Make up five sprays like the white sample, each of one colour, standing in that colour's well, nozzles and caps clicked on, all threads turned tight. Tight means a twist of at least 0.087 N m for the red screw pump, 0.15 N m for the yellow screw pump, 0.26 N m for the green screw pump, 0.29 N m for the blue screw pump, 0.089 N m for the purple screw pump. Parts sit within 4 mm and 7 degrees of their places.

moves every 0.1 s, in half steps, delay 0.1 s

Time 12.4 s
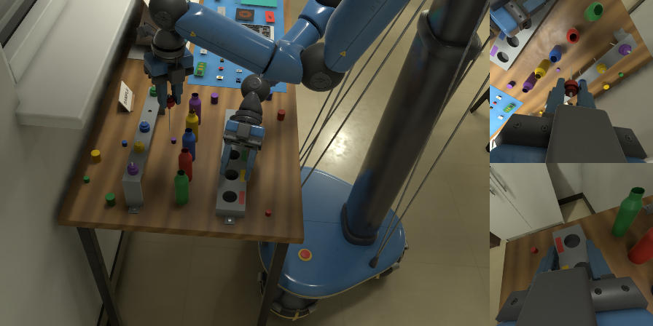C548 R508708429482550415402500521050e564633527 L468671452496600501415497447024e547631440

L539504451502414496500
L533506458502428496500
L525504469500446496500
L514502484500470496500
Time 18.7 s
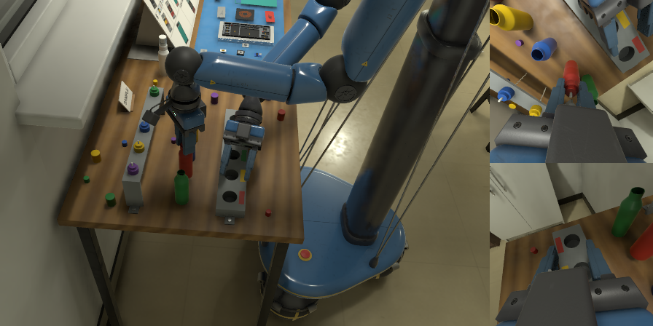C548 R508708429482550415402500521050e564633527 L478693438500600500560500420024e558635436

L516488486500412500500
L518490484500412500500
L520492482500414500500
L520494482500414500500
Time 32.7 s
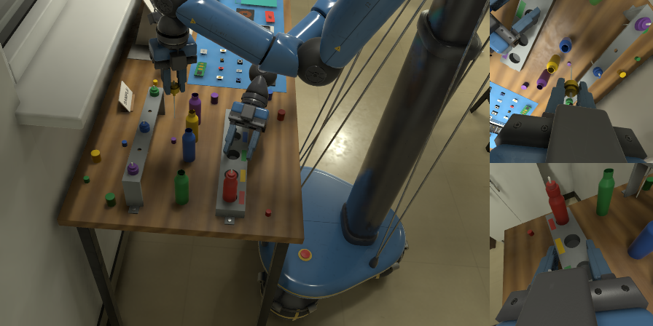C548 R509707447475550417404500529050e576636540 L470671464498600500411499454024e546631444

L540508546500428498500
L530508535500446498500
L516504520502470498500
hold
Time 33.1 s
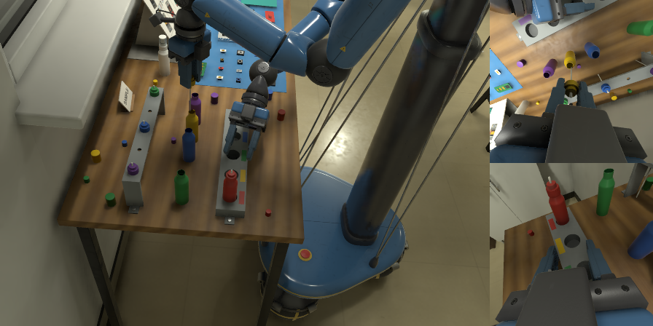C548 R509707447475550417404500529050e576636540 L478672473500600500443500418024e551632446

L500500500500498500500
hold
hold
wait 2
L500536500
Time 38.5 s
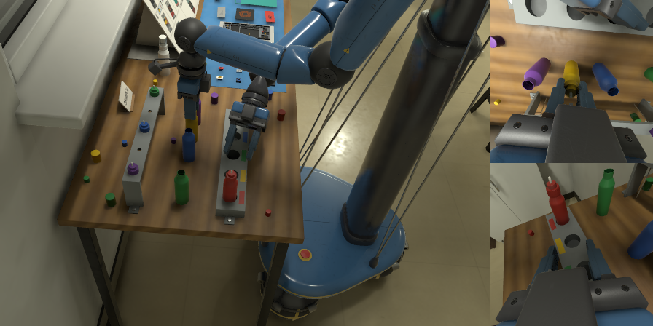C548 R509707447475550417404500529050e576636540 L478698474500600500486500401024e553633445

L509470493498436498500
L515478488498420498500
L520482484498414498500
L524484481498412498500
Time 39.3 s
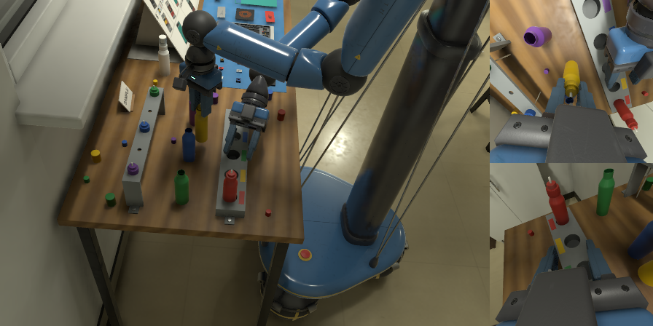C548 R509707447475550417404500529050e576636540 L485690468502600499579498439024e560635442

L516492468498412502500
L514492464498412502500
L510492465500412502500
L506494463500412502500
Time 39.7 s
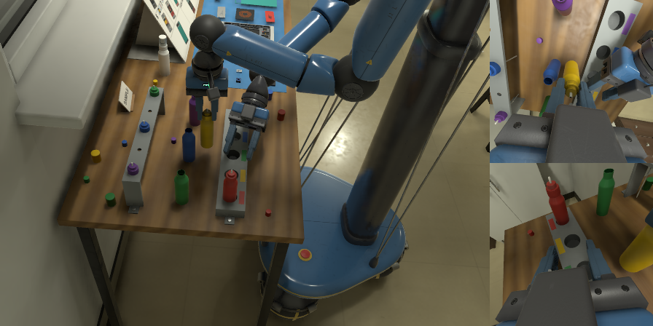C548 R509707447475550417404500529050e576636540 L489688461502600500600498502024e566636439

L504494463500412504500
L504494463500412504500
L504494465500412504500
L504496467500412504500
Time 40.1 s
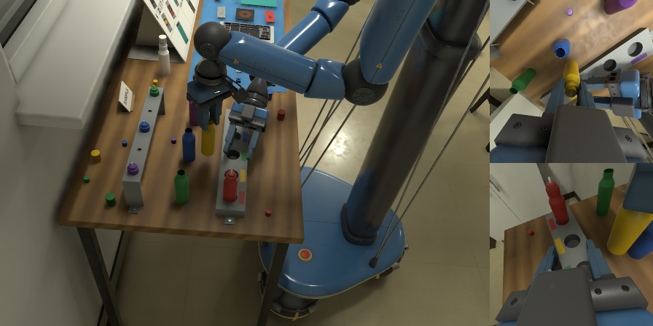C548 R509707447475550417404500529050e576636540 L490687451499600501571500571024e570636437

L506496469502412502500
L508494469502412502500
L513496472502412502500
L517498476502412500500
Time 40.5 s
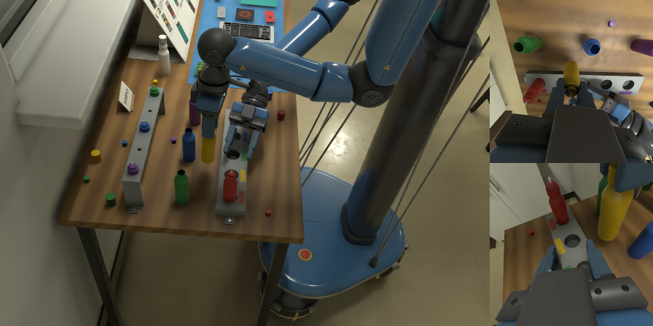C548 R509707447475550417404500529050e576636540 L492686444496600500511500599024e573636436

L522498479504412500500
L526498483504412500500
L531502486502412498500
L531504488502412496500
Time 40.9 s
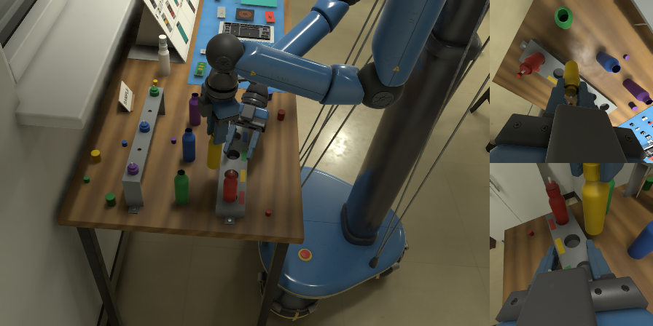C548 R509707447475550417404500529050e576636540 L496685439496600500446498584024e578636436

L533508492502412496500
L532510496502416498500
L528510501502432498500
L520508502502450498500
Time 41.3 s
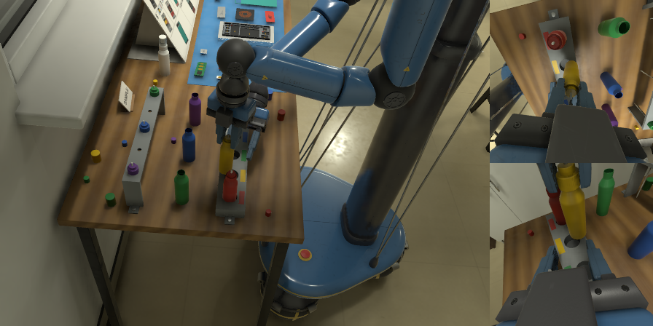C548 R509707447475550417404500529050e576636540 L503687438499600500408499540024e584636436

L510504501500472498500
hold
L500500502
hold
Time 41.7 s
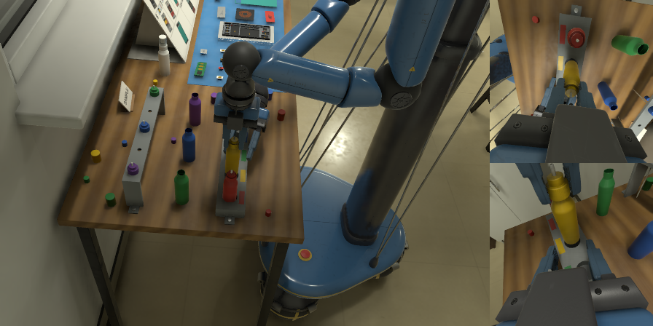C548 R509707447475550417404500529050e576636540 L506688438500600500400500509024e586636436

hold
hold
R496500484 L500512498
R492502467 L500524498
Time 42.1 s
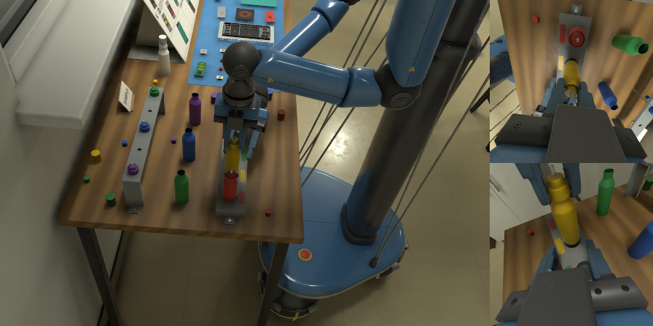C548 R509707447475550417404500529050e576636540 L506688438500600500400500510024e586636436

R489504459 L500530500
R488504463 L500530500
R490502465 L500528500
R492502469 L500526500
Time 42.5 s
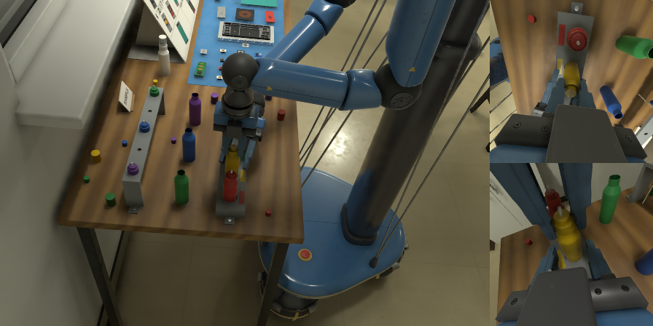C548 R506708438475550417404500529050e570635534 L506695438500600500400500510024e586636436

R496502482
L500506500
R498500500
hold
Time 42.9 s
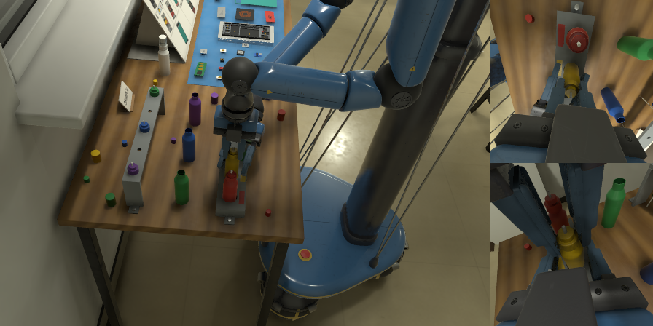C548 R506708435475550417404500529050e567634530 L506697438500600500400500510024e586636436

hold
hold
R500500500500500500460 L500506500500544500500
R500500500500500500460 L500506500500588500500
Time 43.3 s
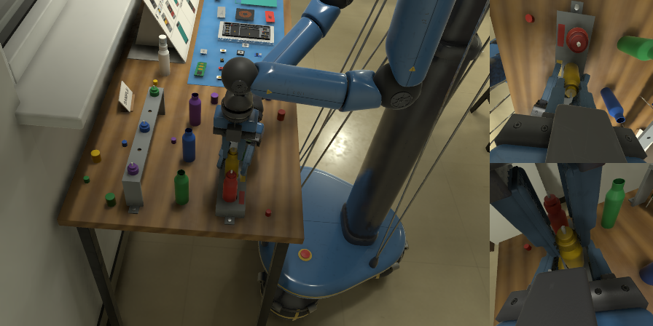C548 R505708435475550417404500529050e567634530 L506697438500600500401500514024e586636436

R500500500500500500460 L500506500500604500500
R500500498500500500460 L500506500500606500500
R502500498500500500465 L500506500500606500500
L500506500500606500500
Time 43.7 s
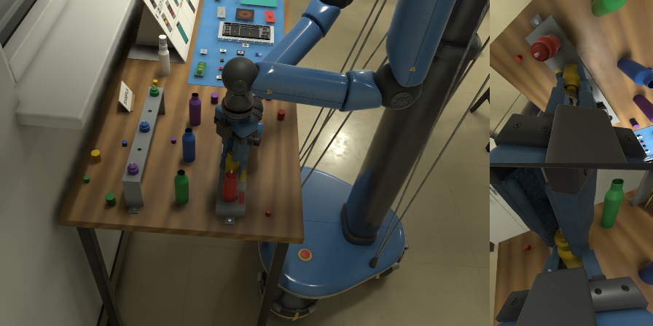C548 R505708435475550417404500529033e567634530 L506697438500600500439500580024e586636436

L500506500500606500500
L500506500500608500500
L500506500500608500500
L500506500500606500500
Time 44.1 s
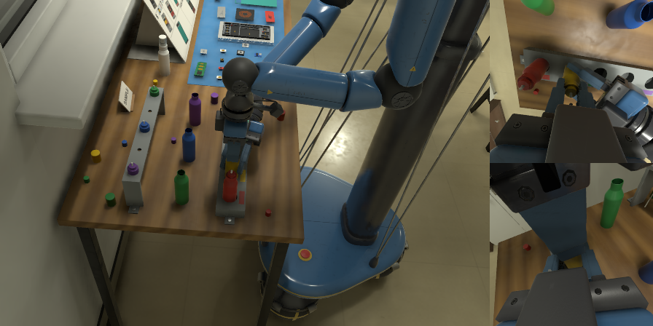C548 R505708435474550417404500530033e567634530 L506697438500600500505500600024e586636436

L500506500500606500500
L500506500500606500500
L500506500500606500500
L500506500500606500500
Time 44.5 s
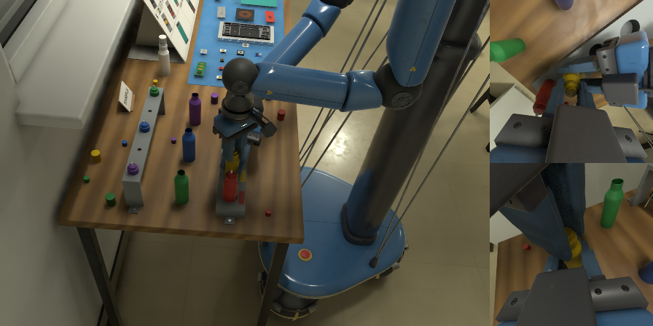C548 R505708435474550417404500530033e567634530 L506697438500600500575500566024e586636436

L500506500500606500500
L500506500500608500500
L500506500500608500500
L500506500500606500500
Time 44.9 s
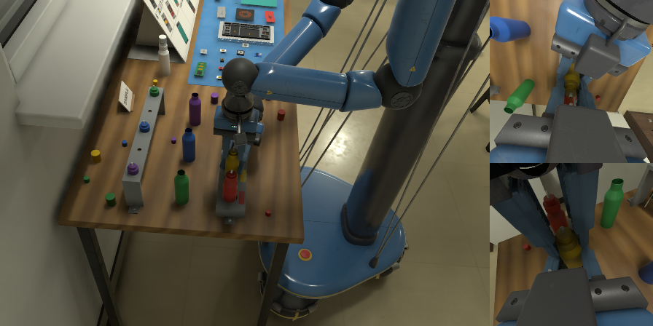C548 R505708435474550417404500530033e567634530 L506697438500600500600500491024e586636436

L500506500500606500500
L500506500500608500500
L500506500500608500500
L498506500500602500500
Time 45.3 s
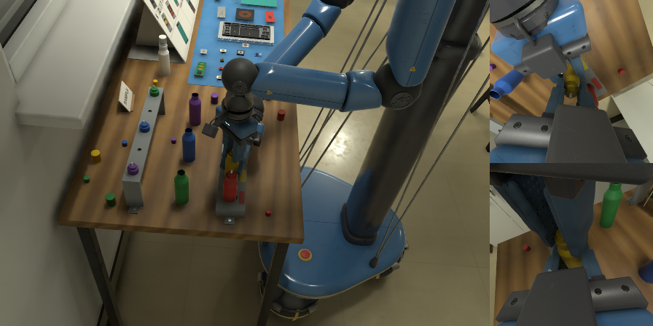C548 R505708435473550418405500531033e567634530 L506697437500600500556500417024e586636436

L500506502500566500500
L498504502502528502500
hold
hold
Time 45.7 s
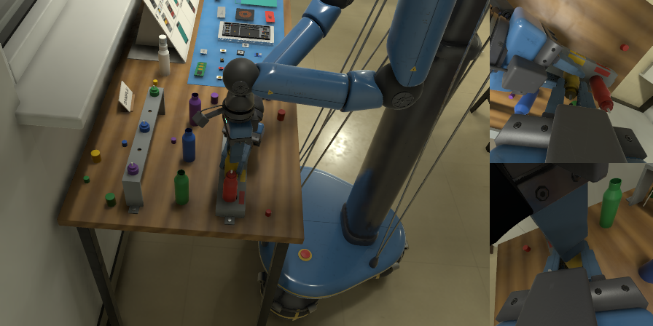C548 R505708435473550417405501531032e567634530 L507697437500600499522499402024e586636436

R504500498500496502518 L496506502502504500512
hold
hold
hold
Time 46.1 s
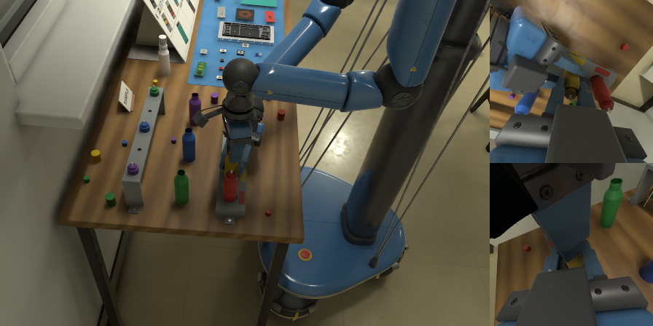C548 R505708435474550417405500531044e567634530 L507698438500600500521500402032e586636436

R500500500500498500500 L498500500
hold
R501498506 L502492500
R510496537 L502462500
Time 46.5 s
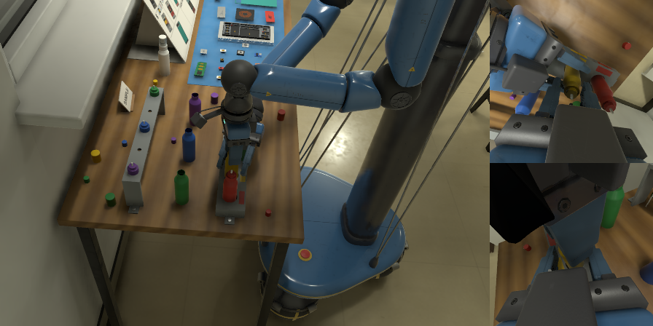C548 R505709435474550417404500530050e567634530 L506698438500600500520500402036e586636436

R518494572 L498434502500494500500
R519494596500506500500 L489442511500464500500
R514496603500512500500 L477466525500430500500
R511500591500512500500 L460482539500416498500
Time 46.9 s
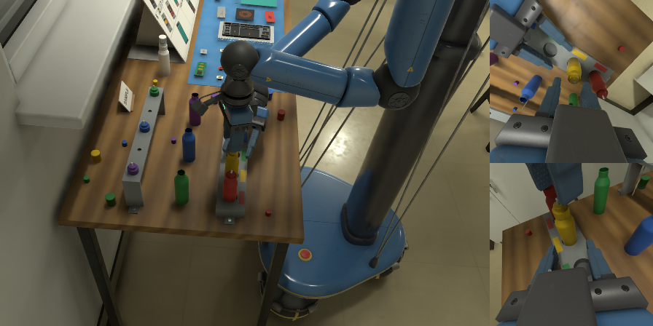C548 R508707448473550418405500531050e576636540 L505688438500600500531501405036e585636436

R506500572500508500500 L447490550500414498500
R502500538500504500500 L436494560500414500500
R501500510 L431498564500412500500
R500500500 L429498567500412500500
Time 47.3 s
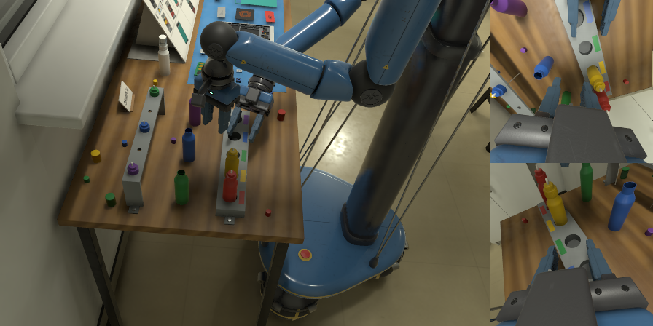C548 R510707464468550420407500537050e587636548 L495685449500600500582500443036e573636437

L431498566500414500500
L433498566500414500500
L433498566502412502500
L431500566502412502500
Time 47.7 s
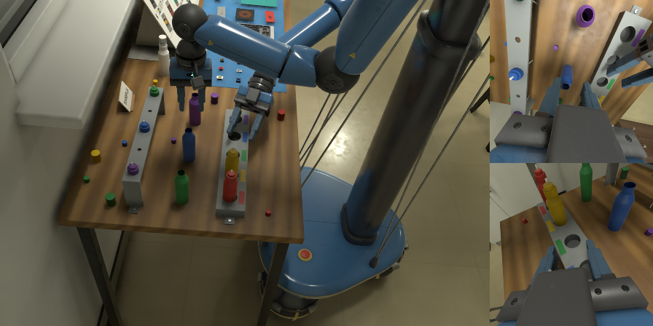C548 R510707464468550420407500537050e587636548 L477685466501600499599499515036e555634442

L431500566500412500500
L431500568500414500500
L433500566500414502500
L438502560500412502500
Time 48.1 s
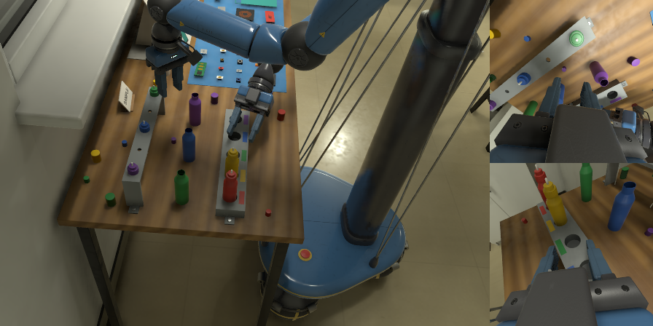C548 R510707464468550420407500537050e587636548 L462685481501600499569500573036e538627451

L447504550502414502500
L462510537502422502500
L478516523500434502500
L491532509500460500500
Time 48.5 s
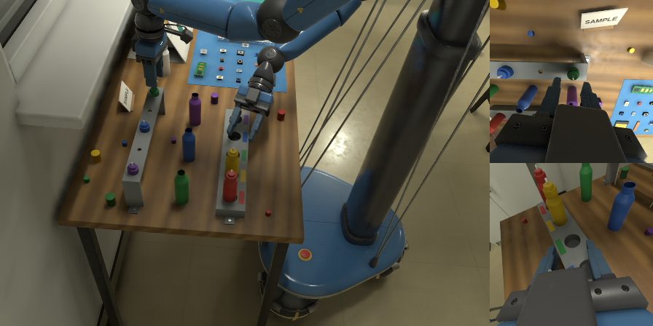C548 R510707464468550420407500537050e587636548 L453687491500600500520500598036e525617459

L498546500
L500546498
L500538500500500502500
L500522500
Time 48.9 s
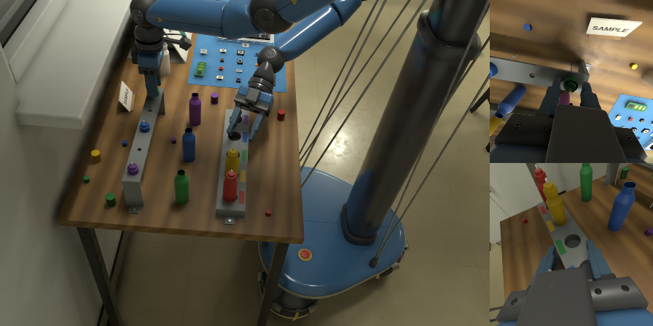C548 R510707464468550420407500537050e587636548 L452696492501600500502500600036e521613461

hold
hold
hold
L502500500500500500464
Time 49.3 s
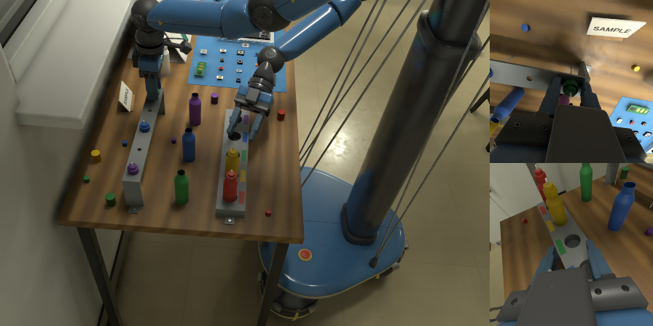C548 R510707464468550420407500537050e587636548 L452698492500600500502500600036e520612462

hold
L500500500
hold
hold
hold
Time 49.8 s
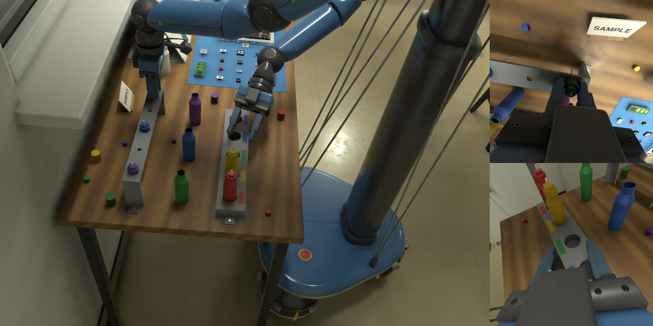C548 R510707464468550420407500537050e587636548 L452698492500600500502500600025e520612462

L500492500
L500462500
L500428500
L502408498
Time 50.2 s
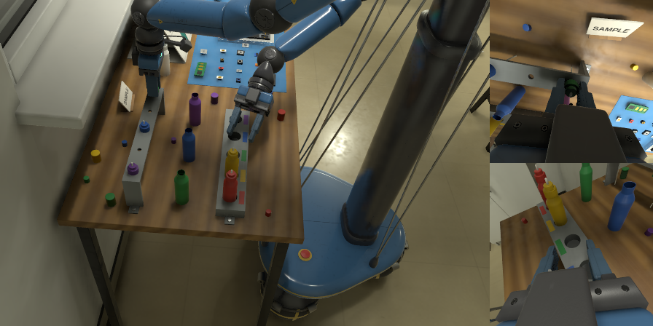C548 R510707464468550420407500537050e587636548 L451695492500600500502500600024e522614461

L502402498500494500500
L503424494502472500500
L506452483502448498500
L512474468500428498500
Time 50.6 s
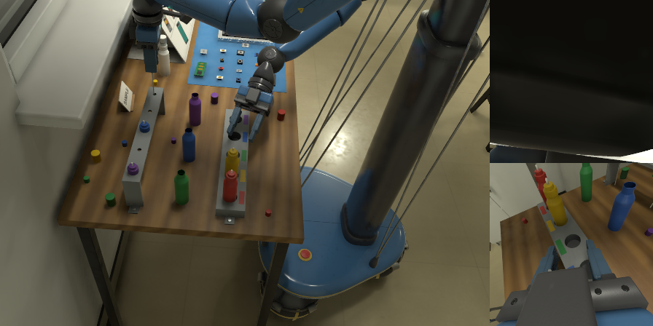C548 R511707464468550420407500537050e587636548 L452676491499600501493499600024e525617459

L519484454500416500500
L525492439500414500500
L526494431500414500500
L528498426500412498500
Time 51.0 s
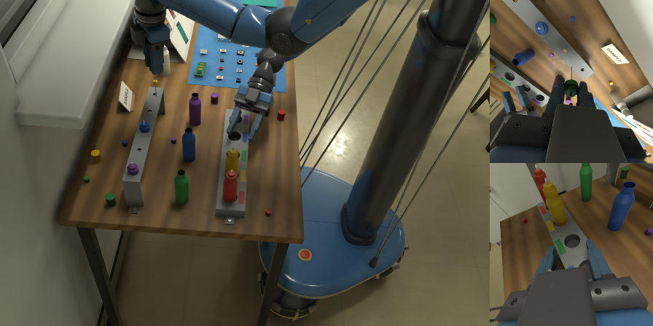C548 R510707464468550420407500537050e587636548 L455671482499600500438499578024e530622453

L527500424500412498500
L527498424500414500500
L528498426500414500500
L528500426500412500500
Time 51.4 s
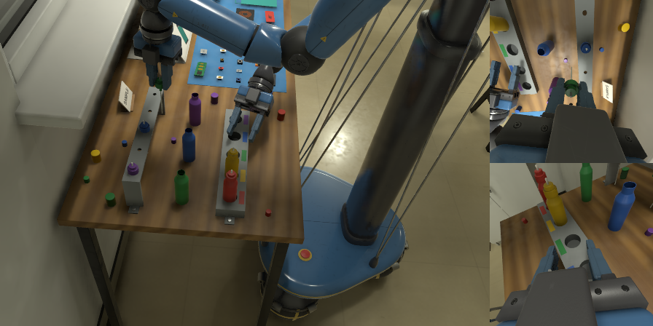C548 R510707464468550420407500537050e587636548 L461671467499600500405499530024e538627446

L528500426500412500500
L528502426500414500500
L527504424500414500500
L525504425500414500500
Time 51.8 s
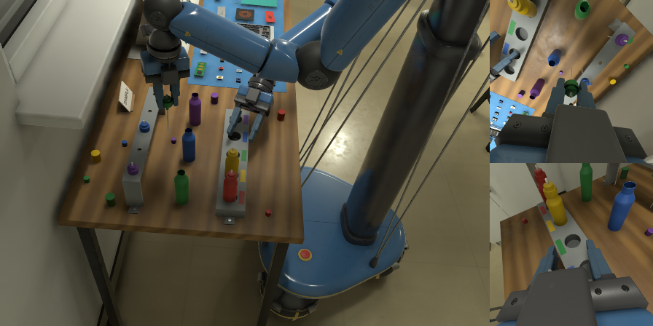C548 R510707464468550420407500537050e587636548 L467671448499600501410499457024e545631440

L525504425500414500500
L529504422500414500500
L528502426500418500500
L523502439500432498500
